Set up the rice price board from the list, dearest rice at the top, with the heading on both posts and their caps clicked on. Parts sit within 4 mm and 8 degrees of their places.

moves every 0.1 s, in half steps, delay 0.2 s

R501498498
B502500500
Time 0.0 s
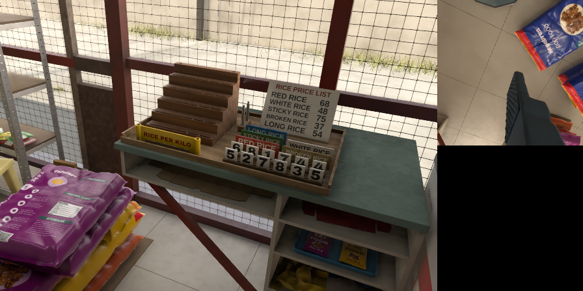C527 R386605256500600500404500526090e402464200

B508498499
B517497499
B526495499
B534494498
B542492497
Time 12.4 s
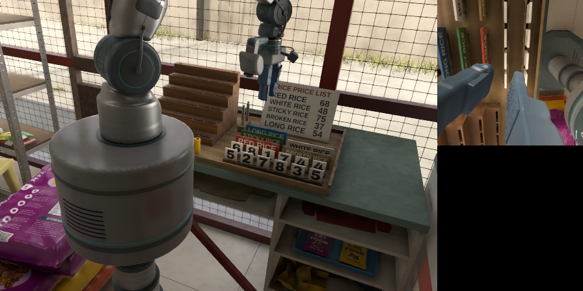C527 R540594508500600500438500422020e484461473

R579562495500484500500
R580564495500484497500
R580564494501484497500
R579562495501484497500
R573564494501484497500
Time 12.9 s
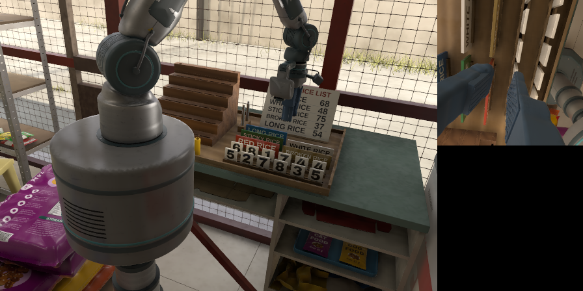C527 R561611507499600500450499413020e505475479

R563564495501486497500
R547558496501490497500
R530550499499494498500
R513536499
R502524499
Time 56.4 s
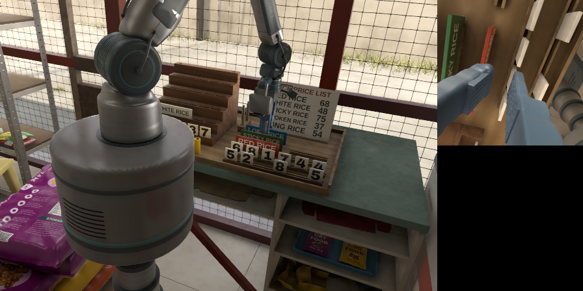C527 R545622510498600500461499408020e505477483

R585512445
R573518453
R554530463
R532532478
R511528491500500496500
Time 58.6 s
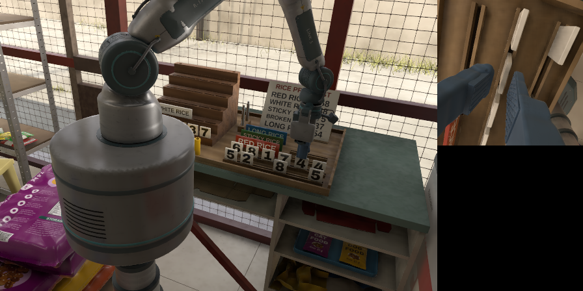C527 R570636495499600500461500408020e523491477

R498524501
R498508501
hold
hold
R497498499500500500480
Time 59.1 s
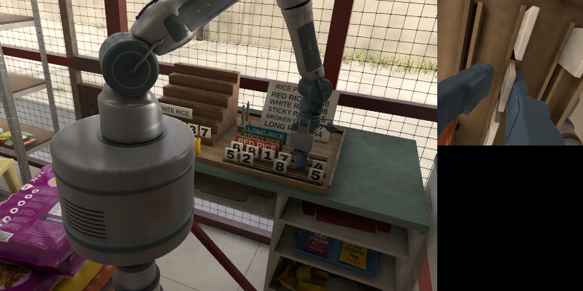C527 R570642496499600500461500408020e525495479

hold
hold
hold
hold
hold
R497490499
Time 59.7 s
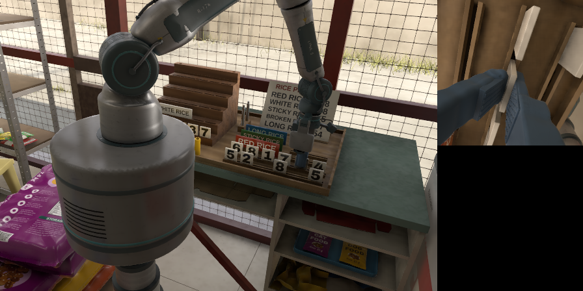C527 R570642496499600500461500408005e526495479

R497478499
R496458500
R490436502
R474422511
R451420522
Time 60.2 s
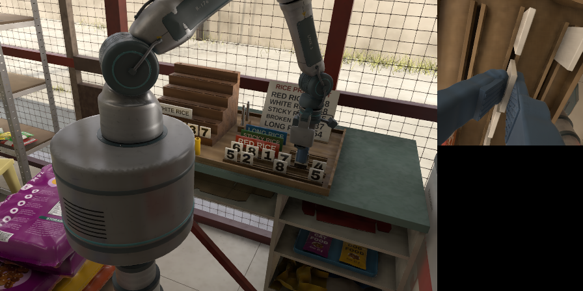C527 R570635496499600500461500408005e522489477

R429432533
R413452540
R404472546
R401486548
R400492550
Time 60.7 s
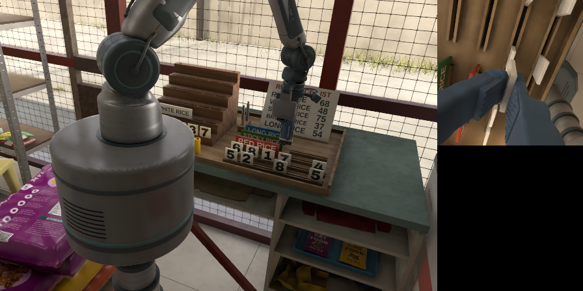C527 R551620505500600500461500408005e505475480

R401492552
R403492553
R405492557
R406492561
R408492564
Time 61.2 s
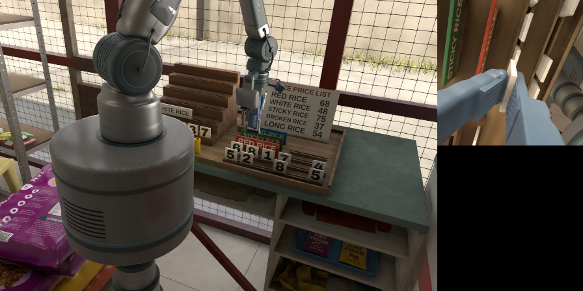C527 R526618519500600499461500408005e492470489

R410494568501500502500
R413494571
R414492573501500502500
R417492574
R418496573
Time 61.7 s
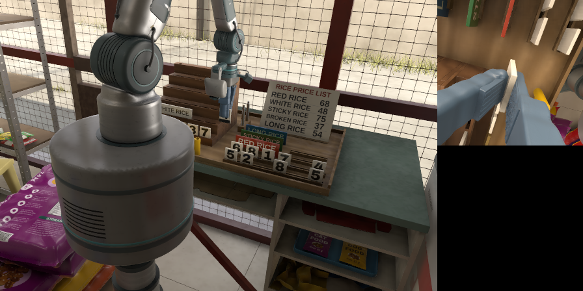C527 R503617536500600499460499408005e478469498

R421500569
R432510560
R451526543
R472534525
R487530510501500502500
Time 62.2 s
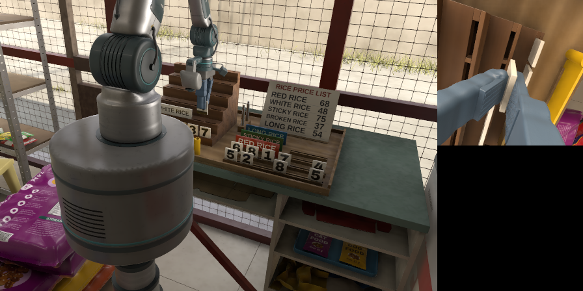C527 R485619552500600499461499408005e469472508

R497518503
R502508499
hold
hold
hold
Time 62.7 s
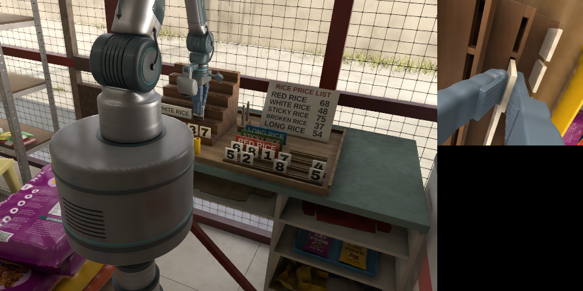C527 R484624554499600499461499408005e469475512

hold
hold
R501498497
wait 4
R498500496
R498502496
R498506496
R499508498
R499510498
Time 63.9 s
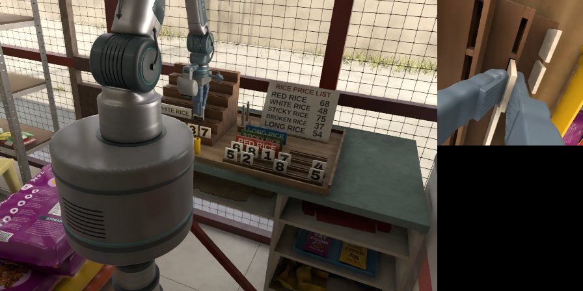C527 R484625554499600499461499408005e470476512

R499508498
R499508498
R499508498
R499510498
R499508498
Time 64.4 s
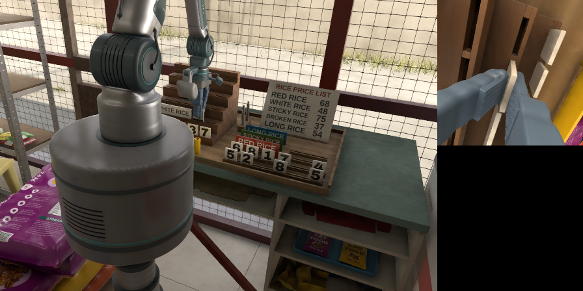C527 R484628554499600499460499408005e470477514

hold
R499498498
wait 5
R499498498500500500510
R499498498500500500508
hold
hold
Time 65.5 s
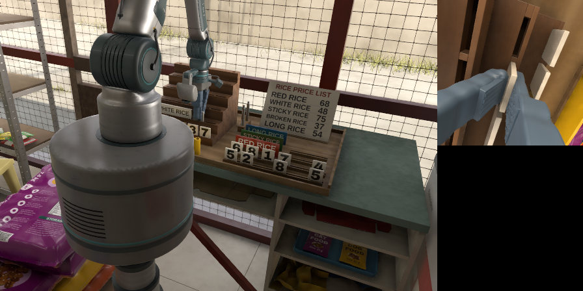C527 R484629554499600499461499408005e471478515

hold
R499488498
R498474496
R502454490
R510436487500500500506
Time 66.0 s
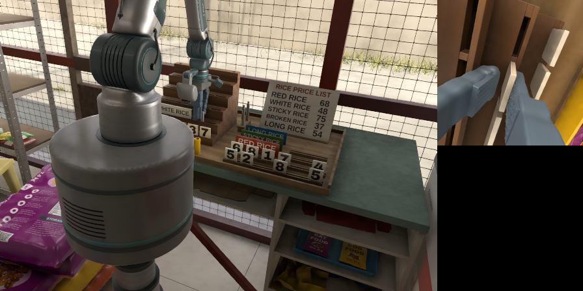C527 R484628554499600499461499408014e470477513

R532446469
R559472446
R580496428500500500500
R585508426
R583514425
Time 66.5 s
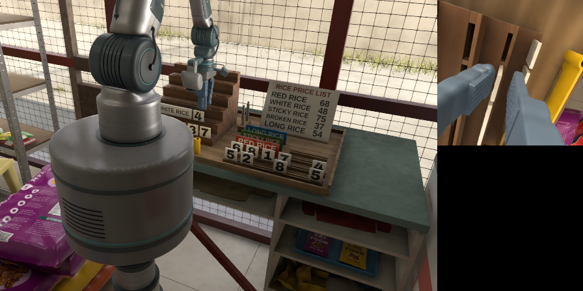C527 R492617546499600499461499408020e474470502

R580514424
R582514423
R583516425
R580518428
R577520432500500496500
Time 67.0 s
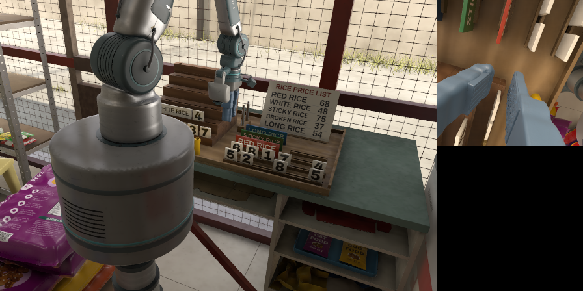C527 R514621526498600500461499408020e489471494

R562528442
R544536457
R525536476
R509528492
R501516497
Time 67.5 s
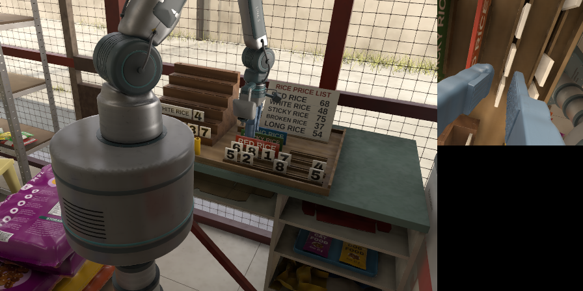C527 R531628512499600500461500408020e502477489

hold
hold
hold
hold
hold
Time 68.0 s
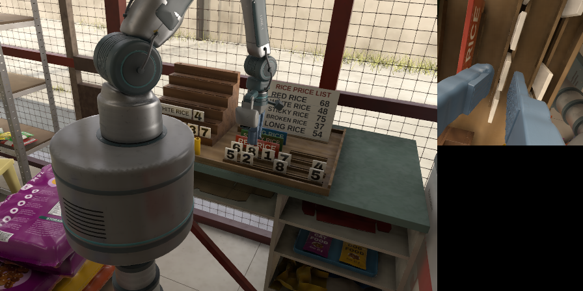C527 R532632512500600500461500408020e503478490

R496498502
hold
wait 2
R497508499500502500500
R498520501
R499534503
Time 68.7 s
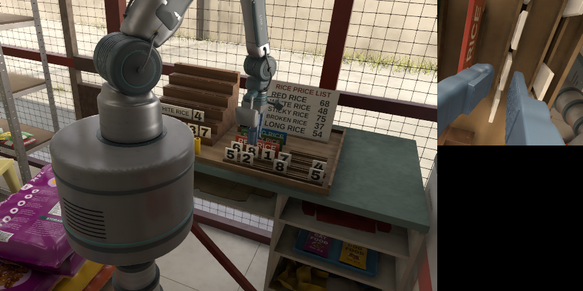C527 R531632512500600500461500408020e504479491

R499542503
R498536501
R498524501
R498510501
hold
